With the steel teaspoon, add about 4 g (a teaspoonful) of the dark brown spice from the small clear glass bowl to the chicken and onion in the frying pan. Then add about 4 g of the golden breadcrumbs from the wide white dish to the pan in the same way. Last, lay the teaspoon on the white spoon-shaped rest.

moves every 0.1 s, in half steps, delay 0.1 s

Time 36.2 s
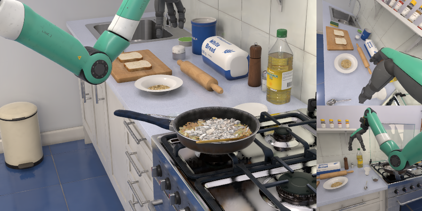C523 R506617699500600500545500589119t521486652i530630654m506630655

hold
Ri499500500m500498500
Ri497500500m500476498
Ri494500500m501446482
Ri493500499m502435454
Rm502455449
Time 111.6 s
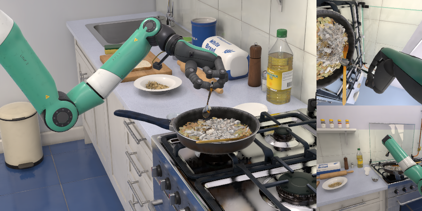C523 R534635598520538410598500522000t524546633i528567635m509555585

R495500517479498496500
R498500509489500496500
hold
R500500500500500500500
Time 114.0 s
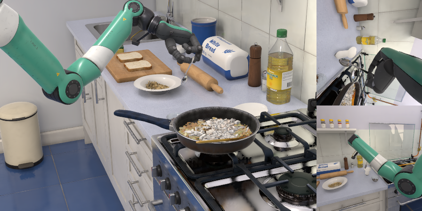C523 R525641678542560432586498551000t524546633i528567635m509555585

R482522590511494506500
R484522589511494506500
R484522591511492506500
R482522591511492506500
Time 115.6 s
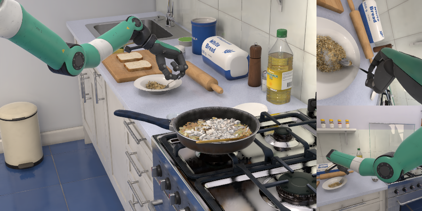C523 R514676728533584456581499559000t524546633i528567635m509555585

R469522537524500519500i500498500
R469516537524500519500
R477512527526500519500
R489510515529500521500
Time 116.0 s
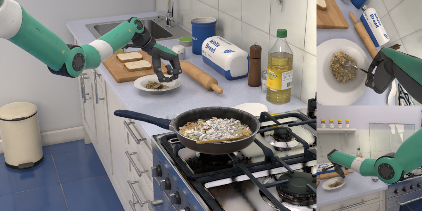C523 R506682737518595476581499559000t524546633i527567636m509555585

R498510502529500523500
R505508495529500523500t501504498i501497499
R508504490529500523500
R510500490529500523500
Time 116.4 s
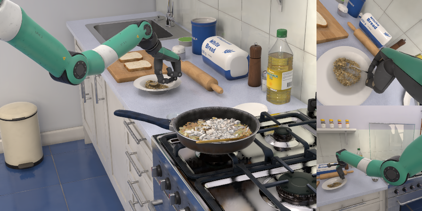C523 R506683738504600495581500559000t524547633i528567637m509555585

R514482491524500518500t500504498i500496497m500500498
R518468490519500514500i500495497
R515468493515500511500t501505498i501494497m500500498
R511476496510500508500t501504498i501495497
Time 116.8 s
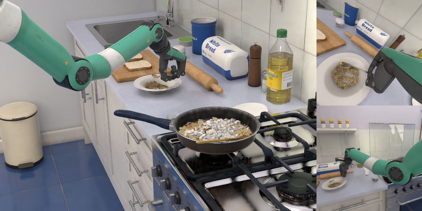C523 R509679737491599513581500559000t524547632i527568637m509555583

R506486499
R502496500
hold
Rt500503499m500500501
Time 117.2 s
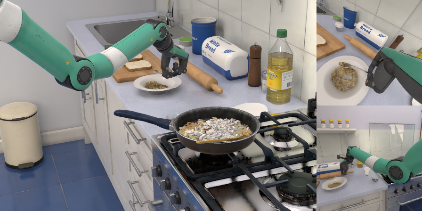C523 R510677737489598515581500559000t524547632i527567637m509555583

hold
hold
R504502489508500498500m500500502
R507504476517500494500
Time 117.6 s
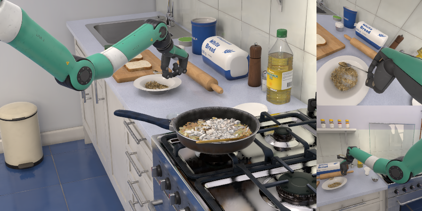C523 R510677736489598518581498559000t524547633i527567637m509555584

R511506463527498490500
R513506454532498487500
R518500439532500487500
R521494424526500488500
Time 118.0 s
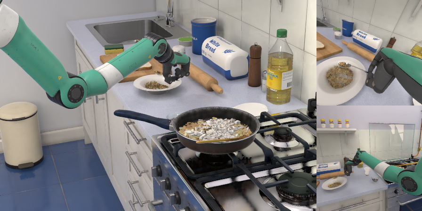C523 R513677727498592538579478557000t524547633i527567637m509555585

R525484413515502495500
R528478406
R531474402500502500500
R530474400
